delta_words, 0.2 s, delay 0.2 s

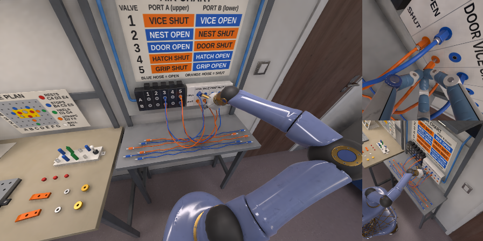R 161 408 619, -14 66 74, 78 -38 49, 1, tips 0 -7 147, 8 5 147, -7 7 148. Base. Head -10 41. Camera 617, 0 66 75, 100 0 0

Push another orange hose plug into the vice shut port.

R left 1 away 5 close 1t500511494i499499500m515488489 B500500500
